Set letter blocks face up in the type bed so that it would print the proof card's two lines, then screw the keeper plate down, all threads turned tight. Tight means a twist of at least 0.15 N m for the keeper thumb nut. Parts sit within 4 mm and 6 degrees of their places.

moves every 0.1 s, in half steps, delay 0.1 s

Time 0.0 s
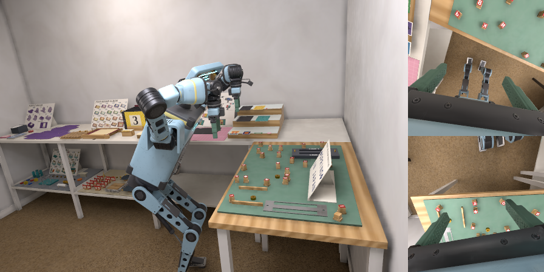C517 R506597571501600500516500599110e444544525 L540588657500600500484500401110e527555730

hold
R500494500 L500494500e508508498
R498480500e492476508 L498480500e519514493
R498464500500500498500e486456512 L498464500500500498500e524508488
R498452500e486446512 L498452500e519496487
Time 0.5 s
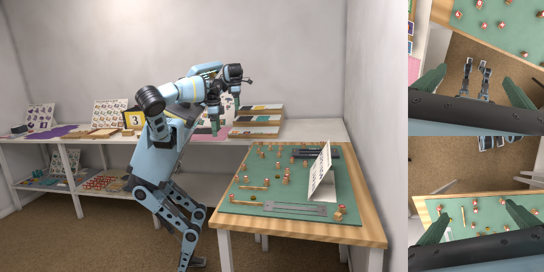C517 R506592571501600499516500599110e442539526 L540584657501600499484499401110e530556729

R498446500e489444513 L498444500e514488482
R500448500e491448513 L500448500e508482483
R500458500e494452508 L500458500e503480489
R500464500e493452506 L500462500e502478491
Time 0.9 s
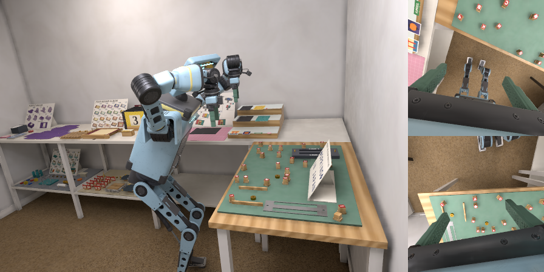C517 R505581571501600499516500599110e440527529 L540572657501600499484499401110e532552726

R500462500e494450508 L500462500e500474492
R502462500e496450507 L502466500e497470495
R502476500e501452506 L502478500e494470501
R504494499500500502500e505470503 L504496499500500502500e497484503
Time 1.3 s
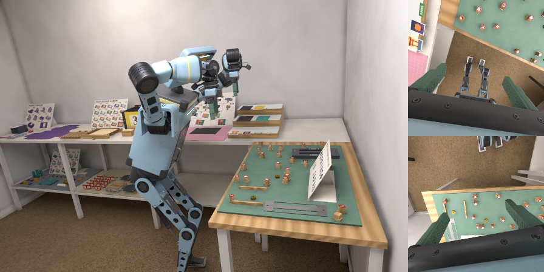C517 R506573571501600499516500599110e440516530 L540565657501600499484499401110e532546725

hold
hold
hold
hold
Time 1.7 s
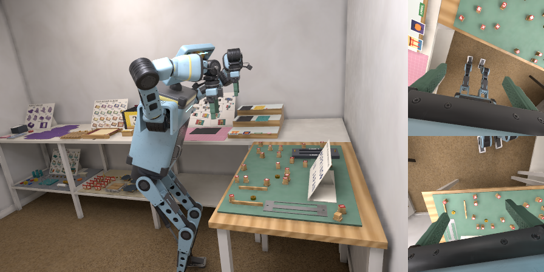C517 R506574571500600499516500599110e440515530 L540566657500600499484499401110e532546725

hold
hold
R504500499501502498500
R507498494501502496500
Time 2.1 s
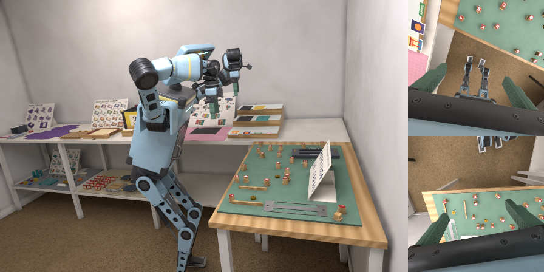C517 R506574571501600500516500599110e440516530 L540566657500600499484499401110e531546725

R510498489500504494500
R513498486501506489500e487502497 L500500500
R516496483503506487500e483502496
R522494480502508485500e482506494
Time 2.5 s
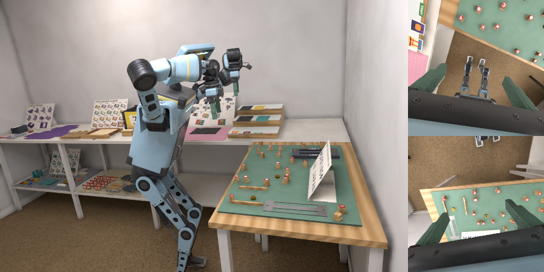C517 R509573568508600501520498598110e437516529 L540566657500600499484499401110e531546725

R525494475504510483500e482508492
R528492470503510481500e477508491
R529488468505510478500e475510490
R530488464504510476500e472514488
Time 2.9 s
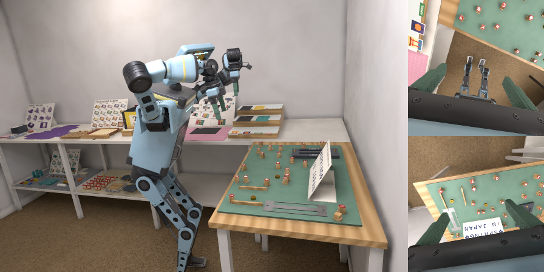C517 R515572562523597503526491596110e433518527 L540566657500600499484499401110e531546725

R533486459504512474500e470514489
R534484454505512472500e470516487
R535482450505512470500e467520485
R534480446504514468500e467522485
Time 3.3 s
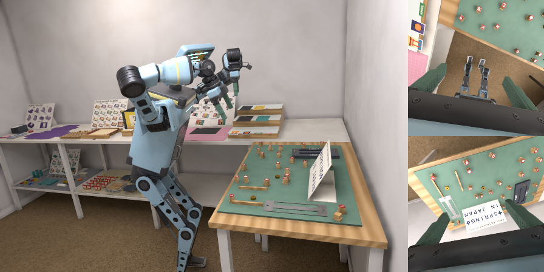C517 R522568552543590503532482593110e426522524 L540566657500600499484499401110e531546725

R533478442504514468500e465526484
R532474438504512466500e465526484
R531474436505512464500e465530484
R529472437505510462500e467534484
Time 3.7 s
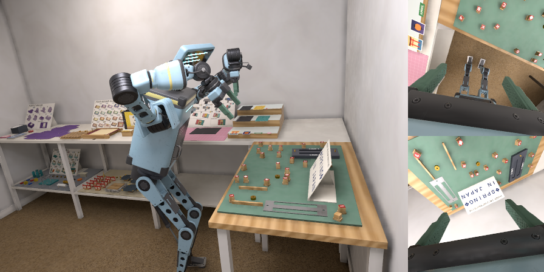C517 R529563538565576501534470589110e419528521 L540566657500600499484499401110e531546725

R527474435505510462500e469538483
R525472434505510462500e471540483
R523474436503508462500e475542484
R520474441502506460500e477544483
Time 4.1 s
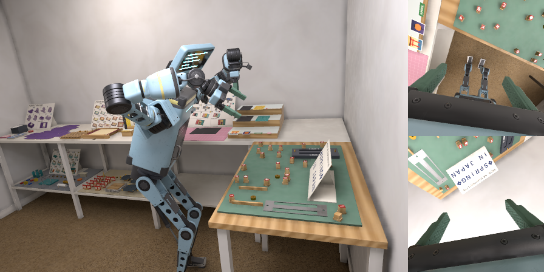C517 R535557524584555499529457586110e413537517 L540566657500600499484499401110e532546725

R517474446502504460500
R517476452502502460500
R516480459500500461500e489550482
R514480466500498459500e494552483
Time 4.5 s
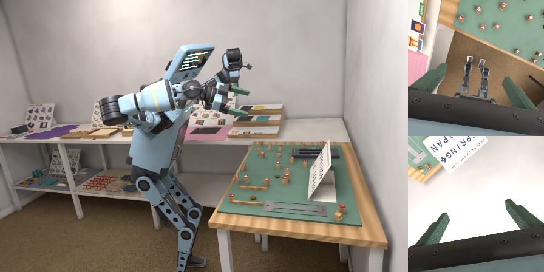C517 R538552513596528498516450585110e409548512 L540566657500600499484499401110e531546725

R513482476500494459500e496552484
R511484487498492461500e504552484
R512484499497488462500e508552483
R511486512497484462500e513550486
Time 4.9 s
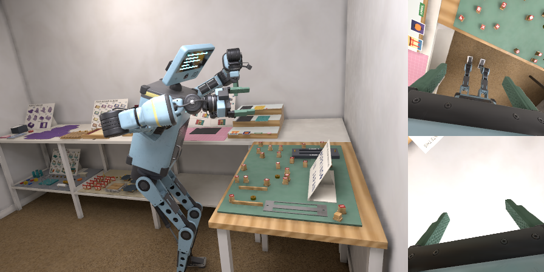C517 R541549511600498505495449586110e410560509 L540566657500600499484499401110e531546725

R510488524495482462500e519550485
R510490539493478465500e523548486
R507488552493476463500e534540487
R502492564491472463500e536534489
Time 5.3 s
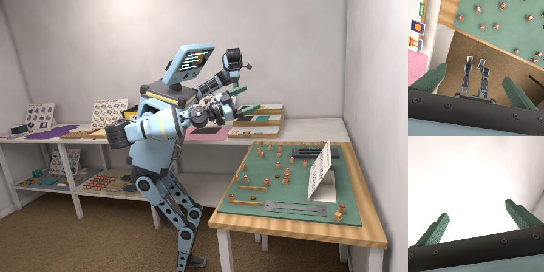C517 R543547519593471522467459585110e415570506 L540566657500600499484499401110e532546725

R494492574484470463500e536530489
R486494584478468460500e541526490
R475494591466466457500e544520493
R468502584456470455500
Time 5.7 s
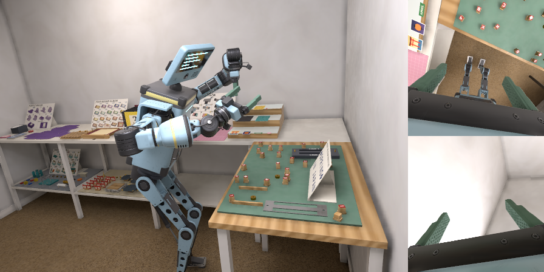C517 R540545537573453550439488578110e424575504 L540566657500600499484499401110e532546725

R462510571448476455500
R462520555444482456500
R467530539440488459500
R471538526441492461500
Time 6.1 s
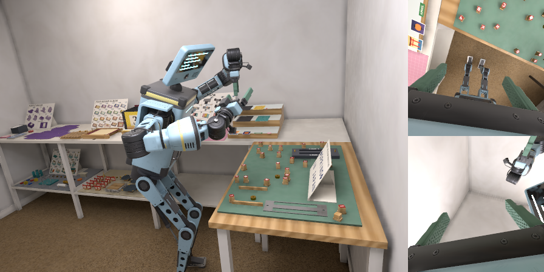C517 R532549550549461578432540562110e429577503 L540566657500600499484499401110e532546725

R475546515439494464500e508494500
R480552503440494468500e506492500
R483558492441494470500e504494499
R487566483440496474500e504498499
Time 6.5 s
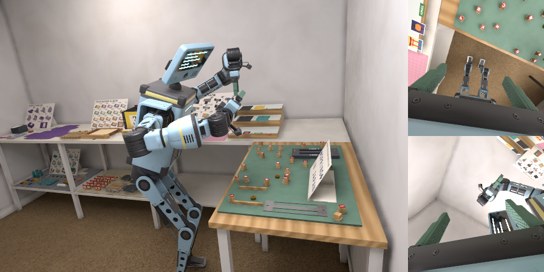C517 R528561551538490592445578531110e430576503 L540566657500600499484499401110e531545726

R491566471441496478500e504502499
R491566463441494480500e506502499
R493566454442494484500e506498499
R493564446443494487500e504496499
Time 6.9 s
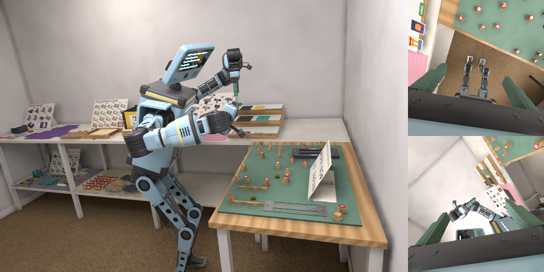C517 R525576543535525590458590491110e431576503 L540565657500600499484499401110e531546725

R491562440447494493500e504498499
R492560434448496497500e504498499
R491554430450496498500e504496499
R487546425452496500500e504496499
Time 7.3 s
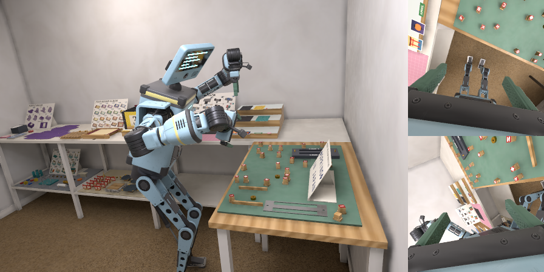C517 R523588528533557575462581455110e432575503 L540566657500600499484499401110e531546725

R484542421455498503500e502498500
R480538422458498506500e502498500
R479532423459498508500e504496499
R479524423461500510500e504496499
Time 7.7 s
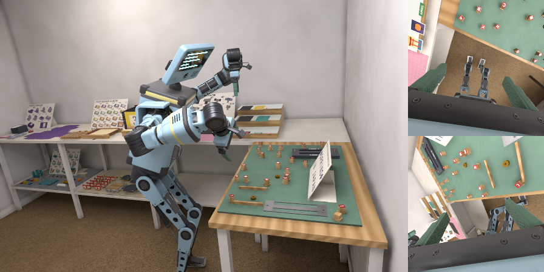C517 R519597511529580553460561431110e432574503 L540566657500600499484499401110e531546725

R475520426466500511500e504498499
R474518428468500512500e502498500
R472512431470502512500e502496500
R472508437472502513500
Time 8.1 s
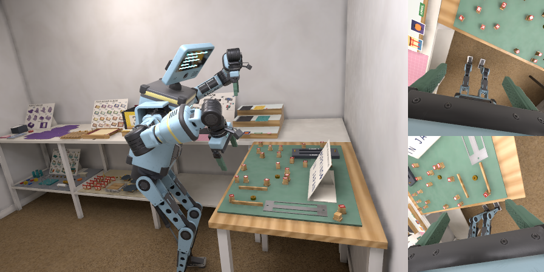C517 R513600495521592532456538419110e433574503 L540566657500600499484499401110e531545726

R471506441476504512500e502498500
R472502447478504512500e502498500
R471500450481502513500
R472498455483502513500e504498499
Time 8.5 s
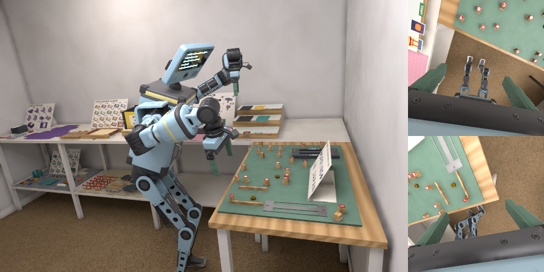C517 R506601483512598516451520415110e433573503 L540566657500600499484499401110e531546726

R476498461484504510500e502498500
R477496467486504510500e500498498
R478496470488504509500e502498500
R481496474490502509500
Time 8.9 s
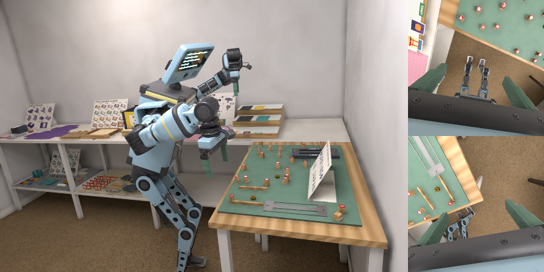C517 R501600475505600505447507415110e433573503 L540566657500600499484499401110e531546726

R484498479493502506500
R488498484495502505500
R489498488495502505500
R494498493
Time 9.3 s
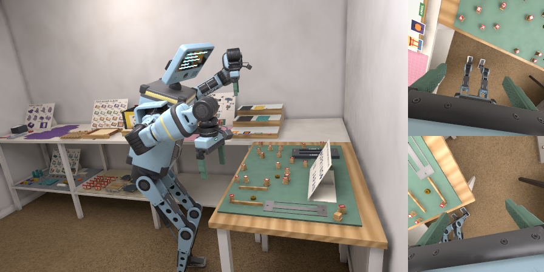C517 R498600471500600501446501416110e434573503 L540566657500600499484499401110e531546726

R497498497498500500500
hold
Re500500498
hold
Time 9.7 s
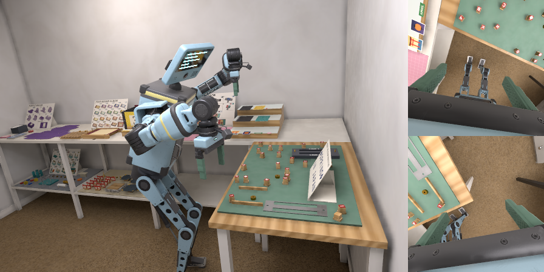C517 R497599471500600500446500416110e434573503 L540566657500600499484499401110e531546726

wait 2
L501500498
L505502495498502499500
L510506491495504495500
L516508488494504493500
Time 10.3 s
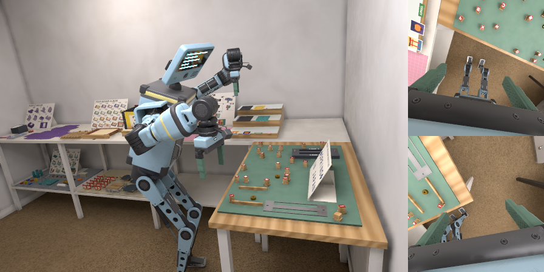C517 R497599471500600500446500416110e434573503 L541566656501600498483498401110e532546725

L518508483492506492500e499500504
L521508478489508488500e498500509
L527510475488510484500e500502506
L532510471487512483500e501508506
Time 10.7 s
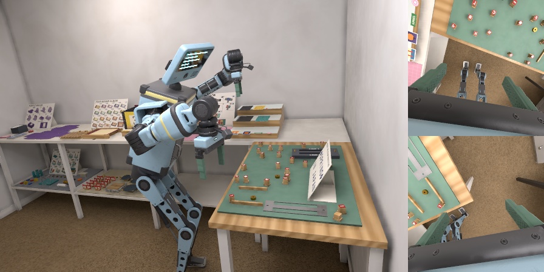C517 R497599471500600500446500416110e433573503 L545568652509599491478493403110e532546726

L538510470485514481500e502510508
L541508467484516477500e501506506
L545504464485520473500e500504508
L548504461484522469500e502510508
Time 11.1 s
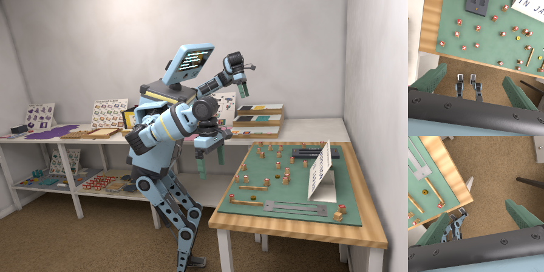C517 R497599471500600500446500416110e433572503 L554570645522595479465487407110e532548727

L552502460483524465500e502512510
L551494458486528462500e502510508
L549486457487532456500e502510510
L548488455488534453500e503514512
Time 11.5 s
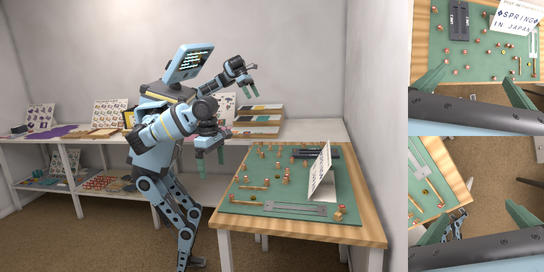C517 R497599471500600500446500416110e434573503 L565569636540583462444490418110e532550729

L545480456489536449500e502512510
L538474455492538444500e503512512
Re502500500 L532470455493540440500e501514512
L521464453497542437500e501516512
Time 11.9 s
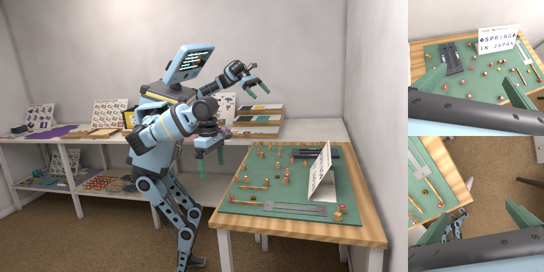C517 R497600471500600500446500416110e434574503 L574565626556561444423512437110e533553731

L509464454499542432500e502516508
L497464455501544430500e501516512
L483462457502546425500e500516516
L467462461505546420500
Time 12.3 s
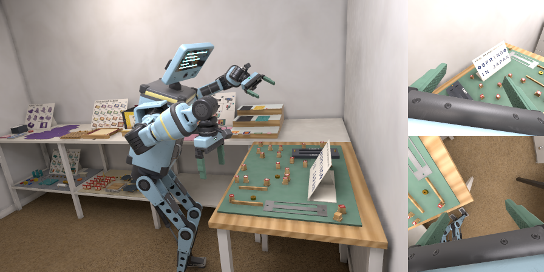C517 R497600471500600500446500416110e434573503 L575557616558530424424553463110e533556733

L453462462506546418500
L440464466506546416500
L429468472505546412500
L420474479502544409500
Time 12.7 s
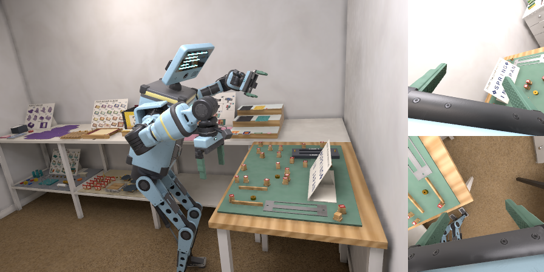C517 R497599471500600500446500416110e434573503 L564549608538503407464592488110e533559735

L412480485501544405500
L405486493500544403500
L405494501500542401500
L410506510499542399500
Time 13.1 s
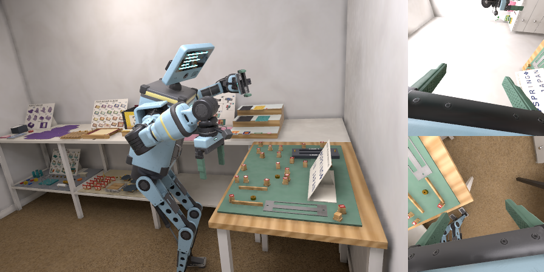C517 R497599471500600500446500416110e434573503 L544545606501489401532594490110e533561736

L414518518497542400500
L421530524495540400500
L433542529496540404500
L447552534499542405500
